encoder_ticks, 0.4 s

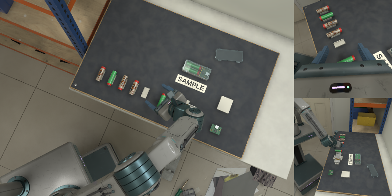R joints 2 46 12 97 47 59 46, 546 224 81, -23 71 -66, 95 31 0, 82. Torso joints 491. Camera 397 20 1347, 9 16 -98, 89 -46 0
2066,2569,2182,3152,2586,2720,2576,82,491

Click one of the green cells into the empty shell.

2057,2637,2166,3012,2470,2863,2554,82,491
